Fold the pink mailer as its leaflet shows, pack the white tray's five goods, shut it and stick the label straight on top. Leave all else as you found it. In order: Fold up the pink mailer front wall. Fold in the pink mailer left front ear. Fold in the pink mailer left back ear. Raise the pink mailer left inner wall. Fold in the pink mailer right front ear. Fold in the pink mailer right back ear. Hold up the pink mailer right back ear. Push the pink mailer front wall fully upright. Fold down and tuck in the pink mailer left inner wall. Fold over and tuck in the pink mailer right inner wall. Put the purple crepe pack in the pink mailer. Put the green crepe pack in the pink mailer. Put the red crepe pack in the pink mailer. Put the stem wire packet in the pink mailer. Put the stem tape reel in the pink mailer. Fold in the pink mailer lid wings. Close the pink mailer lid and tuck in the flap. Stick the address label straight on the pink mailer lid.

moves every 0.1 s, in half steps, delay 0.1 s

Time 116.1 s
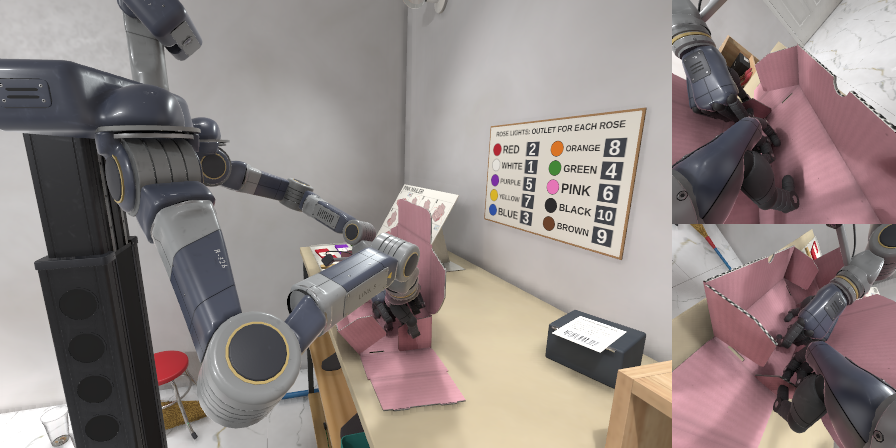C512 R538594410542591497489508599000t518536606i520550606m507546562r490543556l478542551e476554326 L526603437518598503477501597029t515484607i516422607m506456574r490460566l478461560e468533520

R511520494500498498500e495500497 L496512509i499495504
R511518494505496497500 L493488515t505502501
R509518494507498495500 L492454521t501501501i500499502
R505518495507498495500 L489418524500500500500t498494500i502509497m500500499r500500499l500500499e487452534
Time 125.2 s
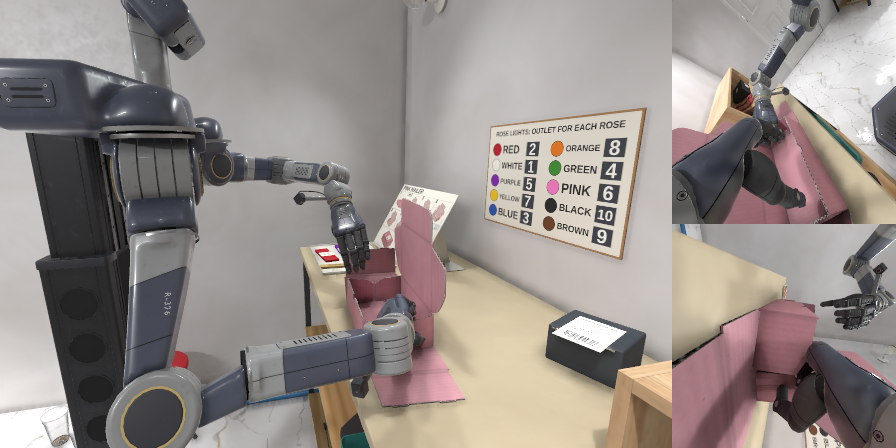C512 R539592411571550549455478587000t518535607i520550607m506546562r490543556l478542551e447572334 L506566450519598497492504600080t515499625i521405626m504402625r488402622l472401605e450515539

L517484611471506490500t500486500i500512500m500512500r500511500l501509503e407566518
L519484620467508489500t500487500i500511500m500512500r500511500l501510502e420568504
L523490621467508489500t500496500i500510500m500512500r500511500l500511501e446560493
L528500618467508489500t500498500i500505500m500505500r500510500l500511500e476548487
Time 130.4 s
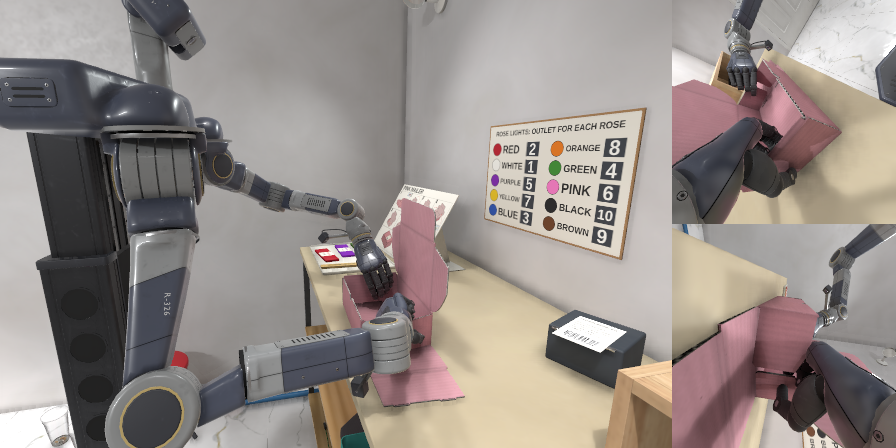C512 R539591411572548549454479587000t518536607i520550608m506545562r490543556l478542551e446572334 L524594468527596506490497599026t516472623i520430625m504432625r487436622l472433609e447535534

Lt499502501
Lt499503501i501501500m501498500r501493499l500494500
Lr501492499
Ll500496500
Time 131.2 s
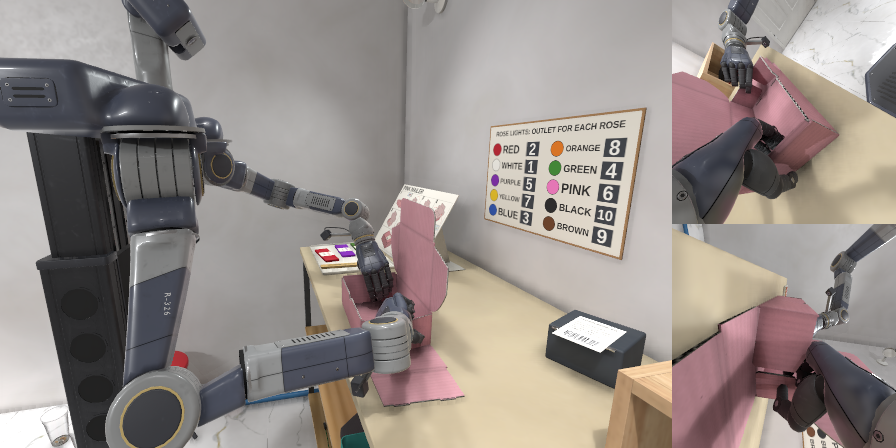C512 R539591411572548550454479587000t518536607i520550608m506545562r490543556l478542551e446572334 L523595468520597509489493599032t515476624i521429625m504429626r488428621l472428609e450533533

hold
L498500502m500501500
hold
L496502501i500503500
hold
L496502501i500503499
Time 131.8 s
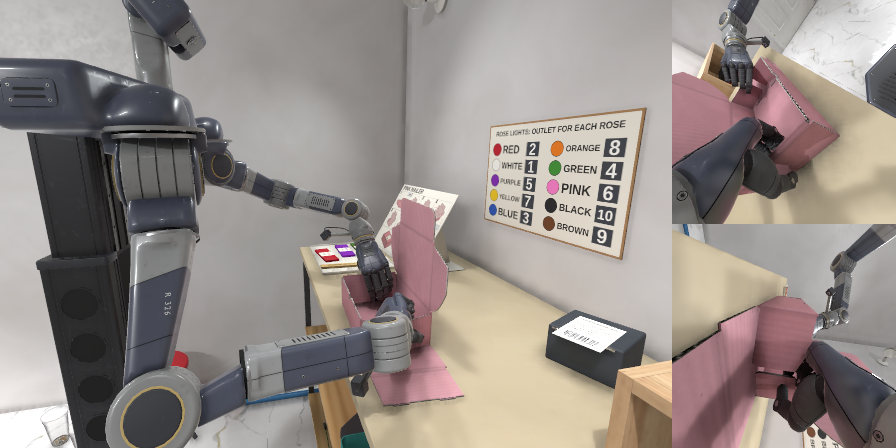C512 R539591411572549550454480587000t518536607i520550608m506545562r490543556l478542551e446572334 L523595468521597509489493599031t515476624i521430626m504430626r488429621l472428609e450533533

L496502501
hold
hold
Lt500498500i500501500m500503500r500502500l500503500
Lt500495500i500499500m500506500r500504500l500505500
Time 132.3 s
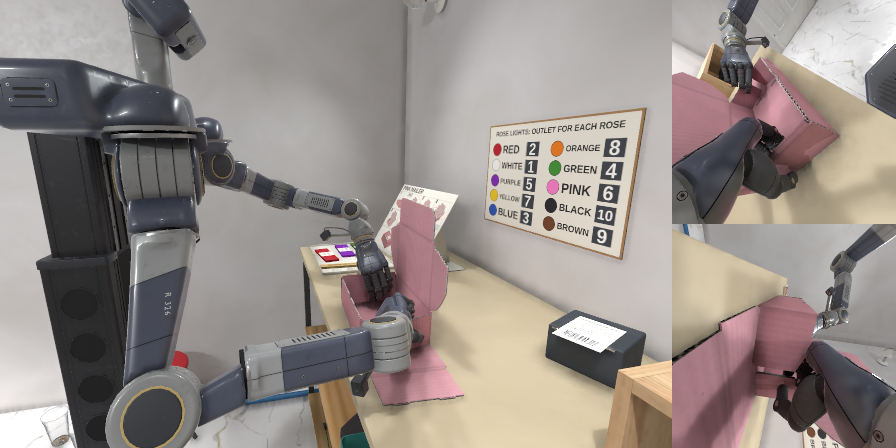C512 R539591412572549549454480587000t518536607i520550608m506545562r490543556l478542551e446572334 L523595468521597509489493599031t515476624i521430625m504430626r488429621l472428609e450533533

L498502502m500503500l500505500
Lt500495500m500500499r500504500l500505500
L498500502t500496499i500502500m500503499r500504500l500503500
L498500502t502481493i500511497m500509497
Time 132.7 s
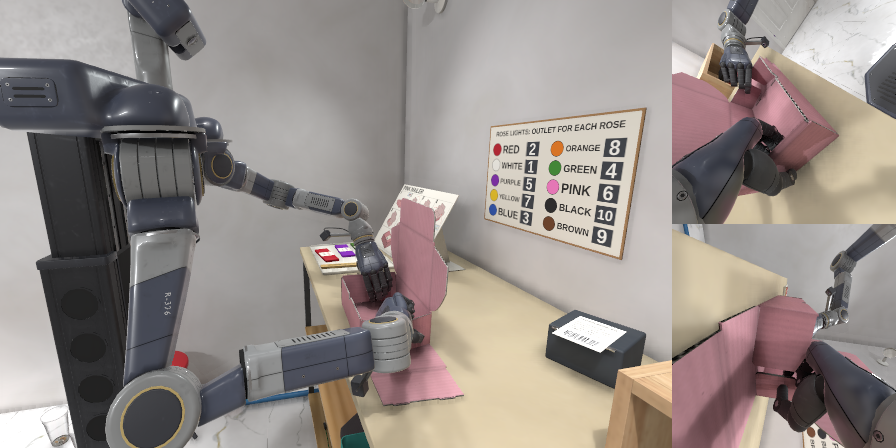C512 R539591412572549549454480587000t518536607i520550608m506545562r490543556l478542551e446572334 L523596468521597509489493599027t515472625i521429625m504431626r488433621l472434609e450534533

Lt504466485i499520494m501514495r500504499
R498500500 Lt505461480i499523492m501515494r500506498
Lt505466483r500506498
Lt505470485i500521493m500515494r501506498l501501500
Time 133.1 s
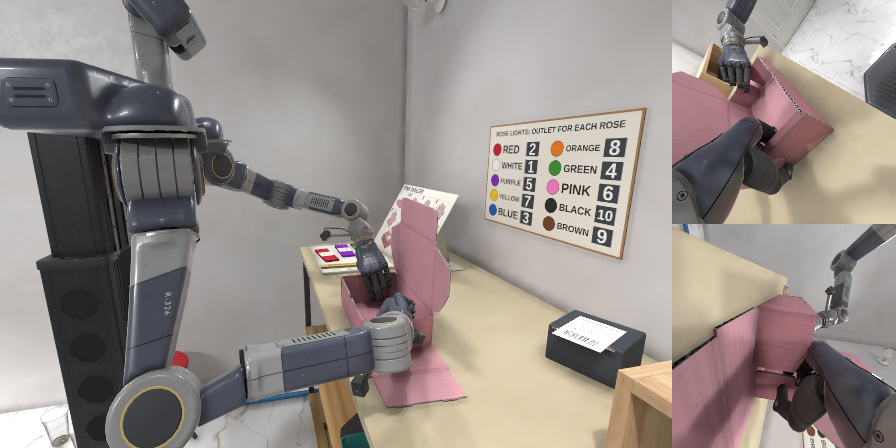C512 R539591411572549549455480587000t518536607i520550608m506546563r490543556l478542551e446572334 L522596469520597509489493599011t515461621i520434624m504435625r488437621l472435609e450534533

Lr501506498
L500496498500500500500l500501500
L500496500
hold
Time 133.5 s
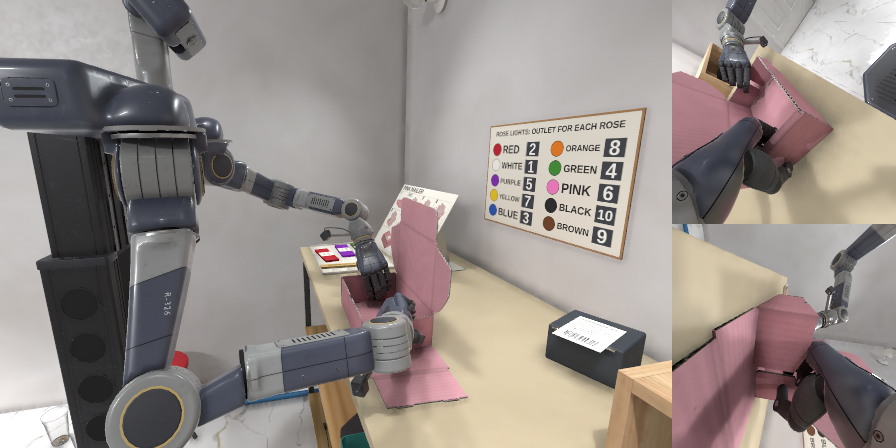C512 R539591411572549549455480587000t518536607i520550608m506546563r490543556l478542551e446572334 L522596469520598509489493599009t515461621i522436625m503437625r488438620l473436609e450533533

L498498500
L498498502
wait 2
L500500502
Lt505473486i498520492r500506498
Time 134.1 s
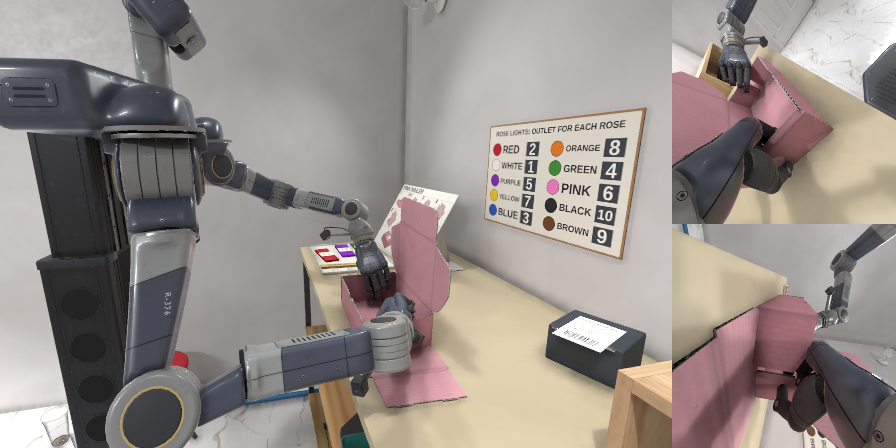C512 R539591411572549549455479587000t518536607i520550608m506546563r490543556l478542551e446572334 L522596469520598509489493599009t515460621i522436625m503437625r488438620l472436609e450533533

hold
L498498500
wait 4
L498496498
hold
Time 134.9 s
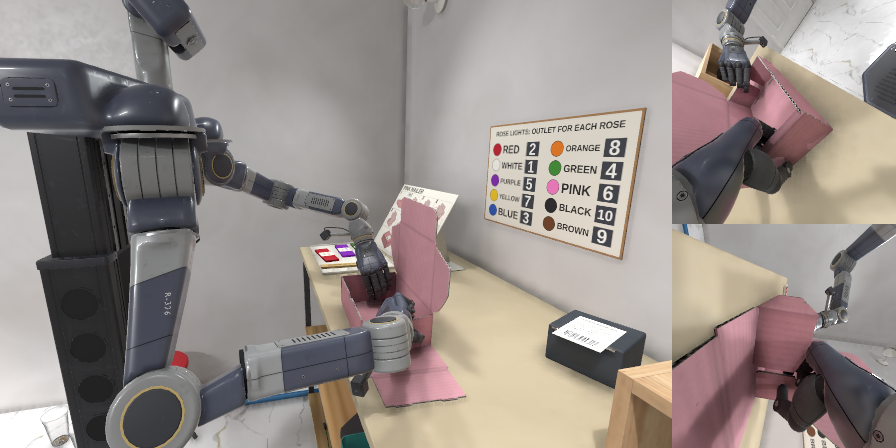C512 R539591411572549549455479587000t518536607i520550608m506546563r490543556l478542551e446572334 L522596469520598509490493599009t514460621i520436624m503437625r488439621l472436609e449533533

hold
hold
L500496502488502498500
L499496504478504498500t506474487r501507498
L497498505472504496500
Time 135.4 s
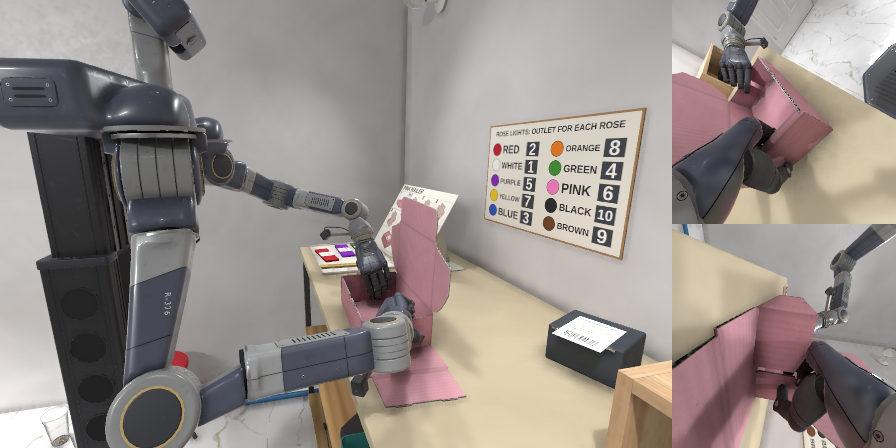C512 R539591411572549549455479587000t518536607i520550608m506546563r490543556l478542551e446572334 L522595469520598506490496599008t514460621i520436624m503437625r488439621l472436609e448535533

L497498504470506498500
L499498504468506498500t505475488r500508497
L499498504468506496500e480536486
L497498504472504496500
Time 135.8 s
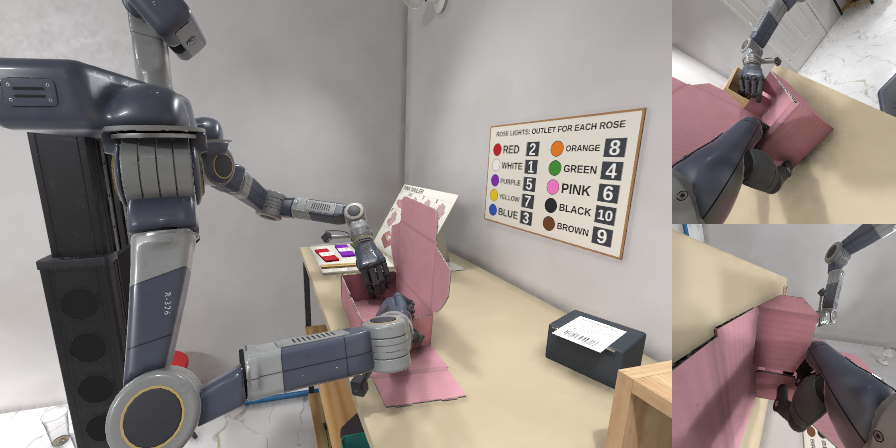C512 R539591411572549549455479587000t518536607i520550608m506546563r490543556l478542551e446572334 L522595470522596484495517598007t515459621i520437624m503438625r488438621l472436609e443544532

L498498502478504498500t505476489m501513494r501510496
L498498498494500499500l501503499
L499496496510496500500
L497496495520494502500
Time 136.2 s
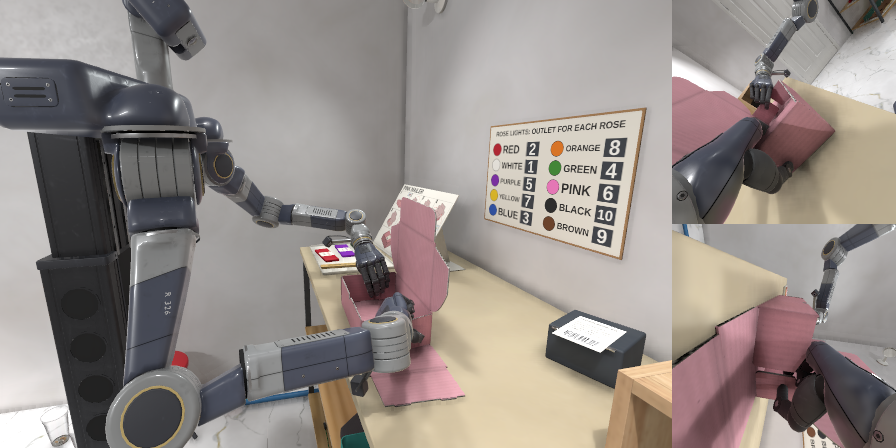C512 R539591412572549549454479587000t518536607i520550608m506546563r490543556l478542551e446572334 L522595470522594473497529596007t516461621i520438624m503439625r487440621l472437609e441547530

L499500494524494503500e518466514
L499502496522494500500
L499500496518494500500t503474487i500516493m501509495
L498500498512496500500t504470486i500519492m501512495
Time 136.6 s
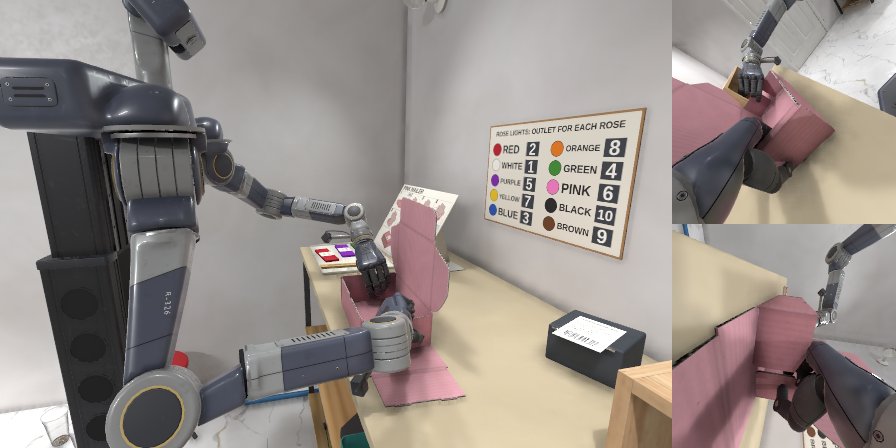C512 R539591412572549549454479587000t518536607i520550608m506546563r490543556l478542551e446572334 L522596469522597490494512599006t516461622i520439624m503440624r488441621l473439608e444541533

hold
hold
hold
Lt503477490i501514495m501509497r501505498
Lt501492497i500505499m500503499r500502499
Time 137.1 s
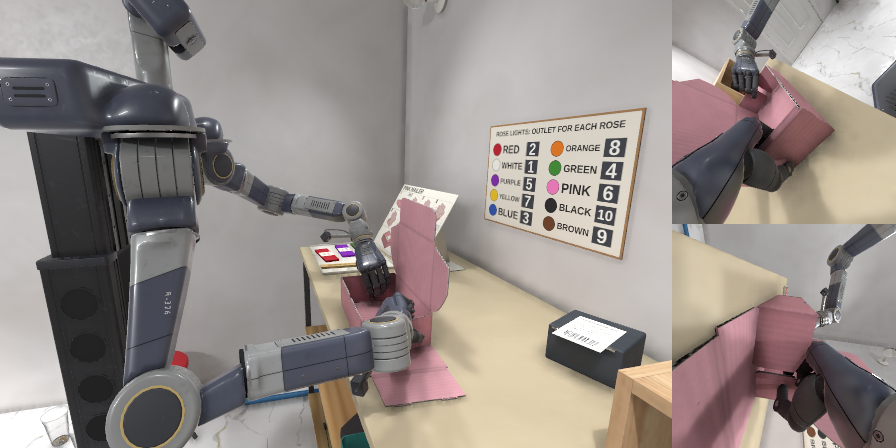C512 R539591412572549549454480587000t518536607i520550608m506546563r490543556l478542551e446572334 L522596469521598496492506600005t515461622i519440623m503441624r488442620l473439608e445539533

Lt500501500i500499500m500499500r500499500l500499500
Lt500501500i499499500m500498500r500498500l500498500
Lm500499499
hold
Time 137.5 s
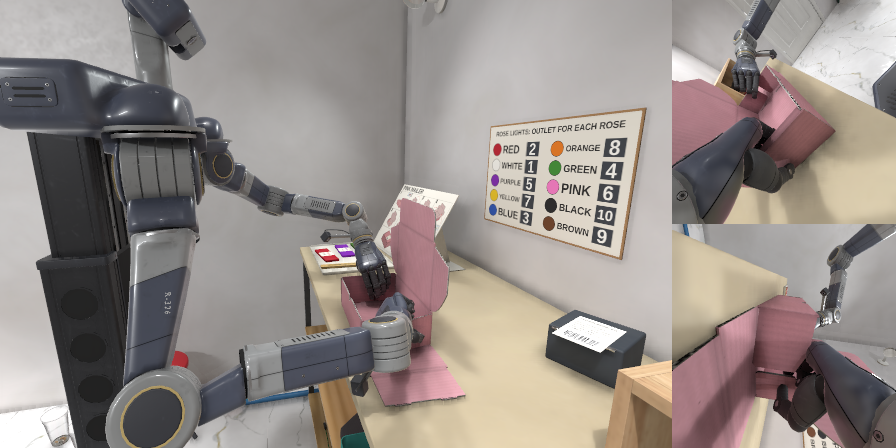C512 R539591412572549549454480587000t518536607i520550608m506546563r490543556l478542551e446572334 L522596469521598495492506599011t515464623i519437624m503438625r488440621l473438608e445539533

L500498502498500498500i500501499m500501499
L502494502498502489500i500502499m500502499
L504490503498502479500t500498499r500501499
L504490503496502471500
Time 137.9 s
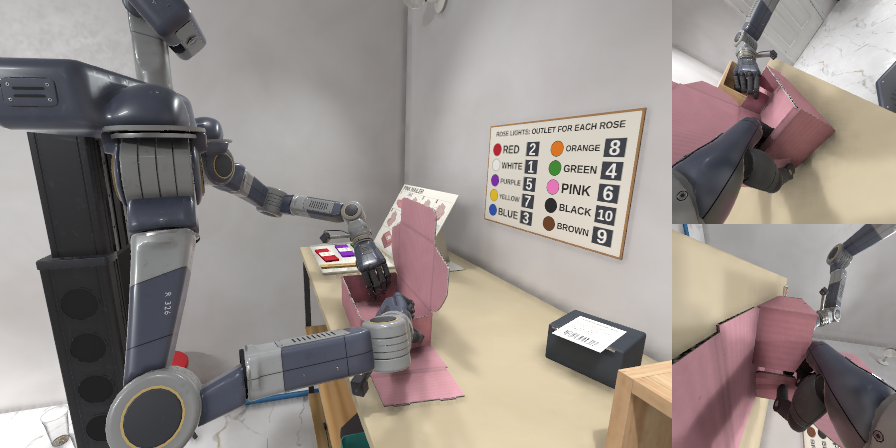C512 R539591412572549549454480587000t518536607i520550608m506546562r490543556l478542551e446572334 L523595470526596494493508599012t516464623i519437624m503438625r488439621l473437609e444540533

L505490503497502465500i500503499r500502499e457526502
L508488502495504464500t500502501i502497501m501500500r500498501
L508488502495506464500t500496499i502499501m501501500l499501501
L506490501495506464500t500488497i501502500m501502500r500499501
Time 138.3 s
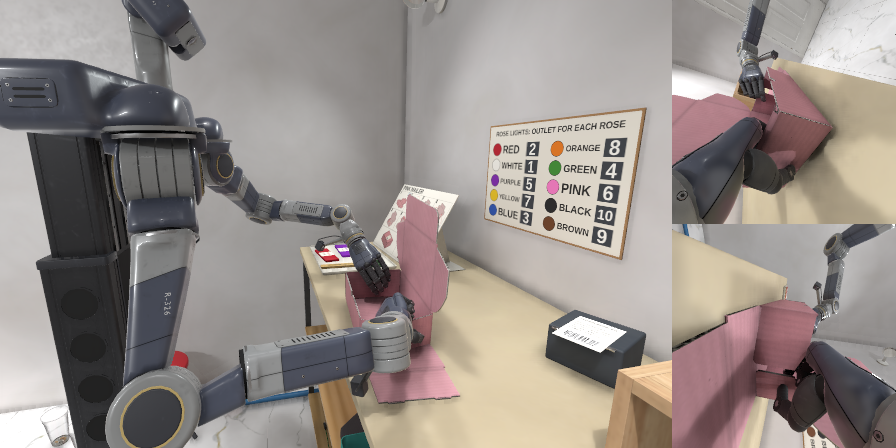C512 R539591412572549549455479587000t518536607i520550608m506545562r490543556l478542551e446572334 L526593470550586490498512599015t516467624i520436624m504437625r488438621l473437609e434545533

L505492503495506464500t501484495i500506499m500504499r500501500
L504492501493508466500t500488496i500504499
L506492499493508466500t498491497l501502500e467542469
L504494499494508470500t496494498i500501500m500502499e473534470
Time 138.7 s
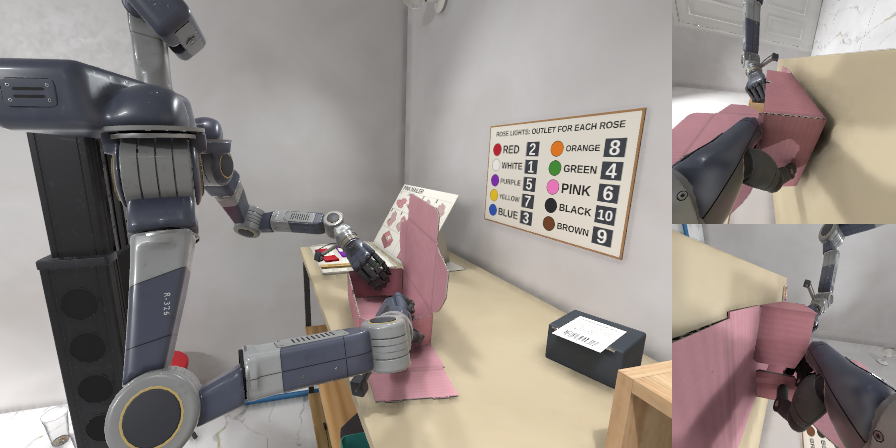C512 R539591411572548549455479587000t518536607i520550608m506546562r490543556l478542551e446572334 L528590471569571484506516599012t518465624i521437625m504438625r488438621l472438610e425555528

L502496500497508475500t496496499i500499500
L500498500497504483500t496497499i500498500m501500500
Lt497498499m500499500
Lt497498499i500499500r500499500
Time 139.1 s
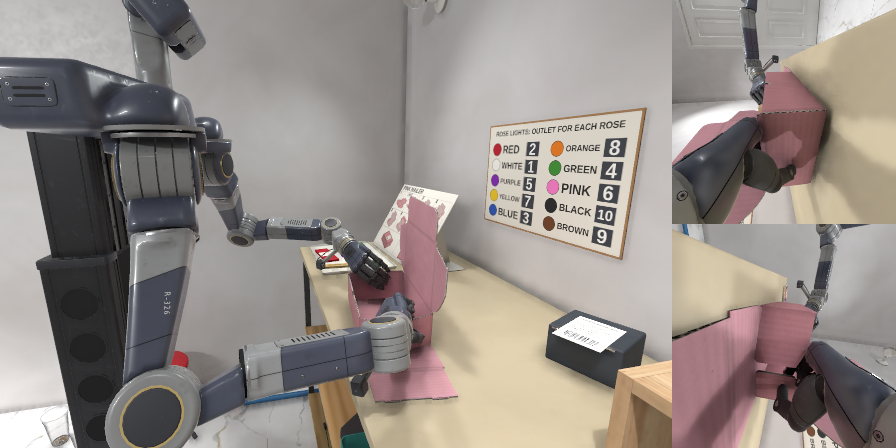C512 R539591411572549549455479587000t518536607i520550608m506546563r490543556l478542551e446572334 L529589471578559480512517598015t517467624i521435625m505438625r488438621l473439610e420561523

Lt498498500
Lt499494499i500503500m500501500
Lt500489497i500506499m500503499
Lt499490497
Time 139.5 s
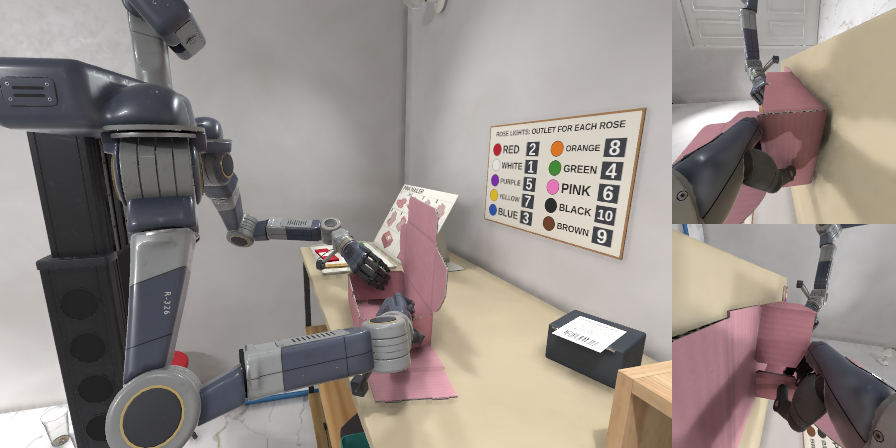C512 R539591411572549549455479587000t518536607i520550608m506546563r490543556l478542551e446572334 L529589471578559480512517598016t516467624i521434625m504437625r488437621l473439610e420561523

Lt499493498i500502500m500501500
Lt499496499i499500500
L498498498t499497499
Lt500498499i500499500
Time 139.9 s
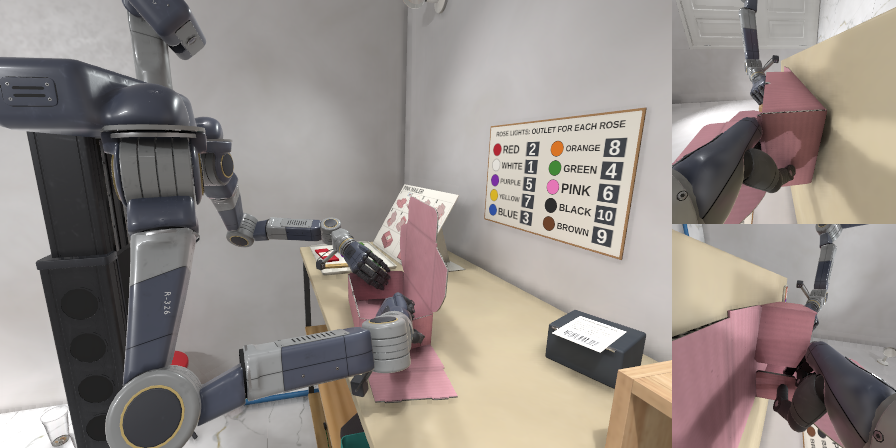C512 R539591411572549549455479587000t518536607i520550608m506546563r490543556l478542551e446572334 L529589471578559480512517598014t515466624i521435625m504438625r488437621l473439610e420561523

Lm500499500
Lt500498500
Lr500499500
Lm500501500
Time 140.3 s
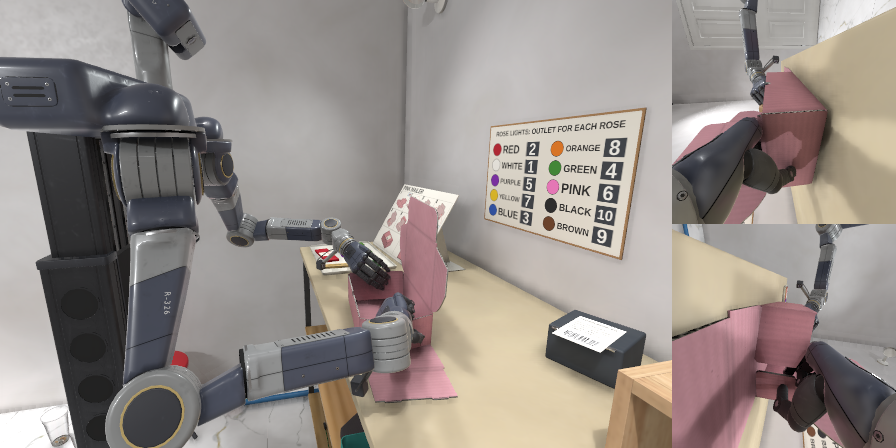C512 R539591411572549549455479587000t518536607i520550608m506546563r490543556l478542551e446572334 L529589471578559480512517598017t516468624i521433625m504437626r488437621l473439610e420561523

hold
Lt499497499
L500500500500502500500t500491497i500504499m500503499
L502500500t501483494i499509498m500505498r500501500
L504500501500502500500t502474489i499514496m500507497r500502499
